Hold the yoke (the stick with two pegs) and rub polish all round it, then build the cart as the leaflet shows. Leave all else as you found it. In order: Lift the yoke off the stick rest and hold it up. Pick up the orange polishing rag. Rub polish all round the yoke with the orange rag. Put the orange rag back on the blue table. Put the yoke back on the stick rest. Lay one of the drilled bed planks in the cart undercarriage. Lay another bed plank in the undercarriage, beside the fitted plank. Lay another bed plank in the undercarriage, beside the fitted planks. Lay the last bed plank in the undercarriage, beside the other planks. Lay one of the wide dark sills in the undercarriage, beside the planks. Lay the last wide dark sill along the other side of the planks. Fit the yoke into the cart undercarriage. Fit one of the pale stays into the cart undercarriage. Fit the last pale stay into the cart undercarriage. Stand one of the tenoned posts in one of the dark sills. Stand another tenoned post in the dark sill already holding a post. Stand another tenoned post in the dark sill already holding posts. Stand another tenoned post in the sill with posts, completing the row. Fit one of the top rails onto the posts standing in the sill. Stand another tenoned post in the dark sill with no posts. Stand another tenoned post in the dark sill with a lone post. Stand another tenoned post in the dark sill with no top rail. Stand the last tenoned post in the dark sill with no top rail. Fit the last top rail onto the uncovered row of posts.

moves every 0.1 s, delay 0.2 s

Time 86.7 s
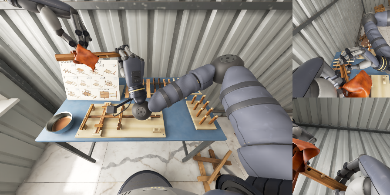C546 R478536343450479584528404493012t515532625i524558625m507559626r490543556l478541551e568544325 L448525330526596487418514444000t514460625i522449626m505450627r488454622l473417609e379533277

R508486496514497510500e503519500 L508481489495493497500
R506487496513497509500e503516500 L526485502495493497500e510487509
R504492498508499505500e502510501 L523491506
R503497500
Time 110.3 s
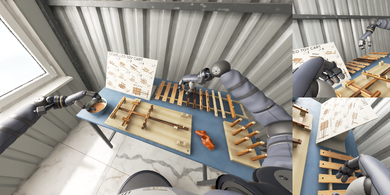C546 R562604365499600500434499575027t515526624i523568625m507567625r490541566l478539559e624581282 L434604338572569498445556438040t515481625i521425625m504426625r488425622l472423609e372584252

B508501555
B507500544
B505500533
R501500499 L502500500 B503500521
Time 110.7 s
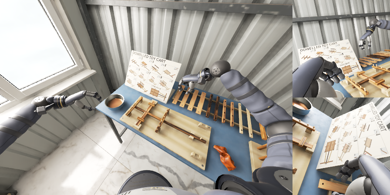C546 R562604365500600500434500575027t515526624i523568625m507567625r490541566l478539559e623581284 L434604338572569499445556438040t515481625i521425625m504426625r488425622l472423609e371584250

R502500499
L502499500
R502499499
hold
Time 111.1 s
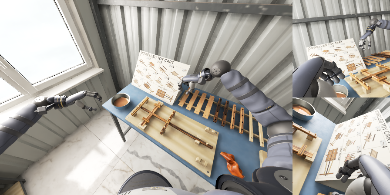C546 R562604365500600500434500575027t515526624i523568625m507567625r490541566l478539559e622580286 L434604338572569498445556438040t515481625i521425625m504426625r488425622l472423609e371585249

hold
R502499501t500499500i500501500m500502500 L501500499t500498500m500501500r500501500
R515498508500498500500t500494500i500506500m500507500 L509500495497497496500t500494500i500508500m500505500r500509500l500508500
R530496516500497500500 L517501491493495493500i500511500m500505500r500510500l500510500
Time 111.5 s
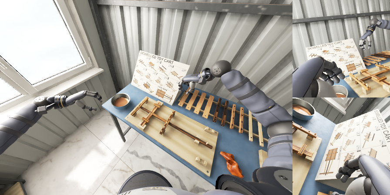C546 R563604365500600500434499575028t515526624i523568625m507568625r490541566l478539559e623580285 L434604338572569498445556438040t516480625i521425625m504426625r488425622l472423609e371585249

R538498522500496500500t500495500 L521502489491494491500t499495500i500504500m500505500r500505500l500504500
R540503526500495500500 L521502490490493489500t499495500i500504500m500505500r500503500l500503500e502511485
R537509529500494500500 L519503490490492489500t500497499i500501500m500501500e505516484
R533516531500494499500 L518504490490492489500t501489497i500507499m500503499e506516484
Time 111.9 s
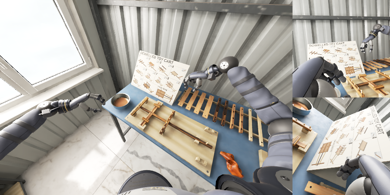C546 R578603374499600500429499571040t515520624i523574625m507574625r490541566l478539559e621579288 L443604334581559497459554427025t515473625i521433625m504433625r488434622l472431610e371587244

R524526531500494499500 L518505490490492489500t500496499i500502500e507516484
R514534529500494499500 L519507490490492489500t501490498i500504499m500504499e508517484
R503539526500494499500 L519509490490493489500t499505502i500498501m500501501e510519484
R495539522501495499500 L517510491491493490500m500500501e511519485
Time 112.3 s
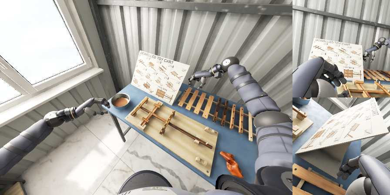C546 R589616389499600499422500563040t515519624i523574625m507574625r490541566l478539559e613580297 L452606329591543500479546414011t516464623i521439625m504436624r488435622l472433610e374594237

R490534515501496499500 L514512492493494492500e511517487
R491525510501497499500 L511512494495496494500t500502500i500499500e511515489
R495514505 L507507496497498496500
hold
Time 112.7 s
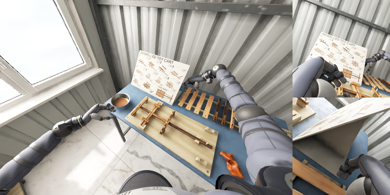C546 R586629395500600500418500558040t515519624i523574625m507574625r490541566l478539559e603583305 L458611326595532504490538408020t515471624i521436626m504436625r488435622l472433610e378602231

hold
hold
R500510500
R500520500
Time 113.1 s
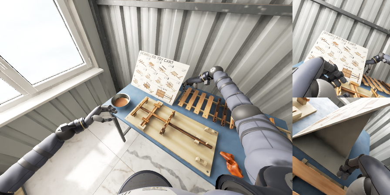C546 R586630395500600500419500558040t515519624i523574625m507574625r490541566l478539559e602583305 L458611326595532504491538408020t515471624i521436626m504436625r488435622l472433610e379603230

R500522500
R500517501
R499509500
hold
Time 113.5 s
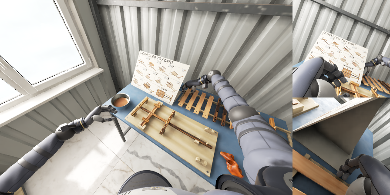C546 R585639395500600500419500558040t515519624i523574625m507574625r490541566l478539559e600586306 L458611326595532504491538408020t515471624i521436626m504436625r488435622l472433610e379603230

hold
Rt500505500i500496500m500496500
R501500500i500495500
Rt500505500i500495500m500496500
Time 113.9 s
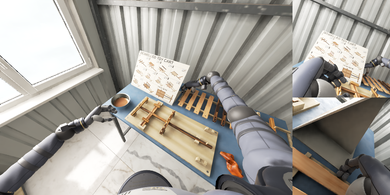C546 R585639395500600500419500558038t515520624i523573625m507573625r490541566l478539559e600586306 L458611326595532504491538408020t515471624i521436626m504436625r488435622l472433610e379603230

Rt500504500i500495500m500496500
Rt500504500i500495500m500496500
Rt500499500i501500500m500496500
Rt500503499i500498499m499500500
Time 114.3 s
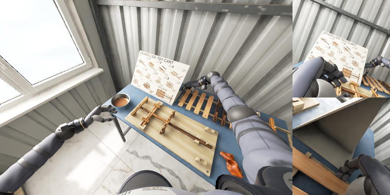C546 R586639395500600500419500558029t515524625i524568626m507568625r490541566l478539559e600586306 L458611326595532504491538408020t515471624i521436626m504436625r488435622l472433610e379603230

Rt501509498i499496499m499498499r500500499l500501499
Rt501514497i499493498m500496498r500500497l501501497
hold
R500498500m500495498r500500497l501501497
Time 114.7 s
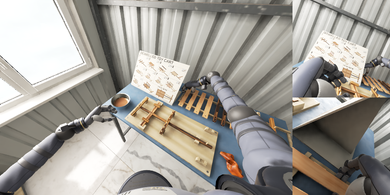C546 R586639395500600500419500558027t515525624i524567625m506568625r490541564l479539557e600586306 L458611326595532504491538408020t515471624i521436626m504436625r488435622l472433610e379603230

R500490499r500500497
R502479496500502500500l500500498
R506470486500508500500r500500497l500500498
R508466476500514500500
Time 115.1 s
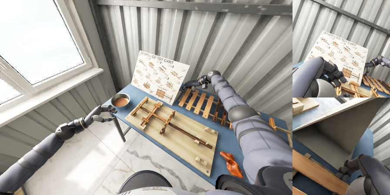C546 R586634394500600500419500559027t515525624i524567625m506568625r490541561l479540555e602585304 L458611326595532504491538408020t515471624i521436626m504436625r488435622l472433610e379603230

R501465471500516501500m500496499r500501497l500501498
R491467471500517501500
R484470473499518501500
R480472474499518501500r499501499l500501499
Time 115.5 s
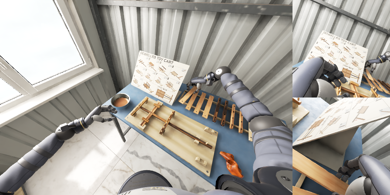C546 R586620383500600501435500576027t515525624i524567625m506568625r490541558l479541552e617584290 L458611326595532504491538408020t515471624i521436626m504436625r488435622l472433610e379603230

R477474475500518501500e516487485
R476477475500518500500
R475480476499518500500r500501499
R473481478499518501500
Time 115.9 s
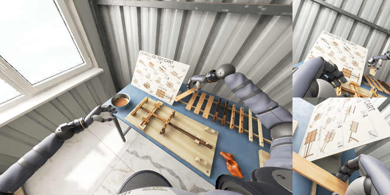C546 R577608372501600501458500591027t515525624i524567625m507568625r490542557l478542551e625579282 L458611326595532504491538408020t515471624i521436626m504436625r488435622l472433610e379602230

R471483479499518501500
R470486479499518500500
R469490479499518500500
R467493480500518500500
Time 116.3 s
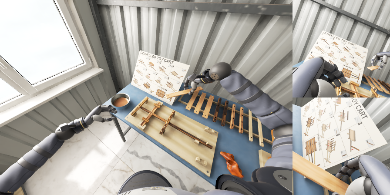C546 R563601361500600500488500599027t515525624i524567625m507568625r490543556l478542551e623580285 L458611326595532504491538408020t515471624i521436626m504436625r488435622l472433610e379602230

R465497482500518500500
R464501484499518500500
R464509486499518500500
R465515488500518500500e466511525
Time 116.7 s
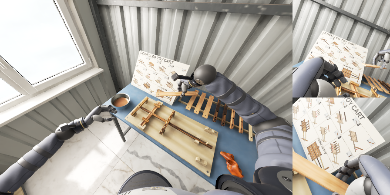C546 R548600353500600500515500599027t515525624i524567625m507568625r490543556l478542551e612585296 L458611326595532504491538408020t515471624i521436626m504436625r488435622l472433610e379602230

R467522492500517500500e471501523
R469528495499517500500e475495521
R473535499499517500500e476494519 L500500500
R478538503500517500500e477496516
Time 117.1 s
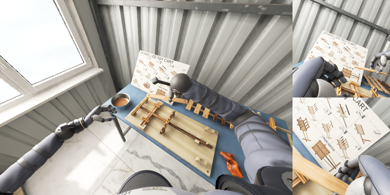C546 R535609350500600500538500593027t515525624i524567625m507568625r490543556l478542551e599587306 L458611326595532504491538408020t515471624i521436626m504436625r488435622l472433610e379602230

R483534504500514500500e481500511
R488526503500510501500e485504506
R494514502500505501500
R499504501500502500500
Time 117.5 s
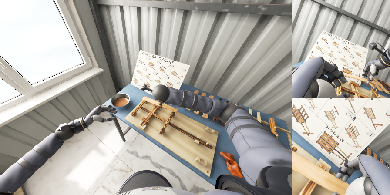C546 R527624352500600500557500582027t515525624i524567625m507568625r490543556l478542551e591586311 L458611326595532504491538408020t515471624i521436626m504436625r488435622l472433610e379602230

R500500500
hold
R500500499501500501500
R501500499503501503500
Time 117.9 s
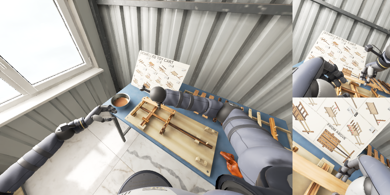C546 R527624352500600500558500581027t515525624i524567625m507568625r490543556l478542551e589587311 L458611326595532504491538408020t515471624i521436626m504436625r488435622l472433610e379602230

R501500499504502504500
R501500499503502503500
hold
hold
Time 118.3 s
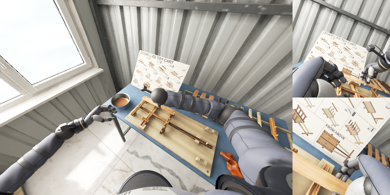C546 R527624352496600505560499580027t515525624i524567625m507568625r490543556l478542551e591588310 L458611326595532504491538408020t515471624i521436626m504436625r488435622l472433610e379602230

R500501501
R501502501
R501504501
R501507500
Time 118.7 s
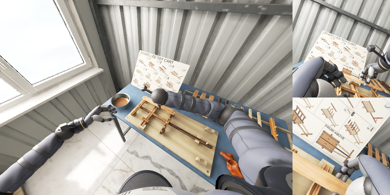C546 R527625352496600505560499580027t515525624i524567625m507568625r490543556l478542551e591588310 L458611326595532504491538408020t515471624i521436626m504436625r488435622l472433610e379602230

R500508500
R500507500
R500508500
R500509500
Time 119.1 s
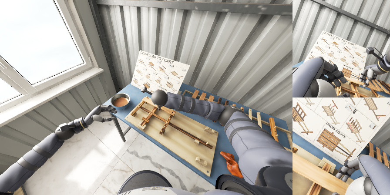C546 R527627352496600505560499580027t515525624i524567625m507568625r490543556l478542551e592589309 L458611326595532504491538408020t515471624i521436626m504436625r488435622l472433610e379602230

R500505500
R500501499
hold
Rt501510498i500496499
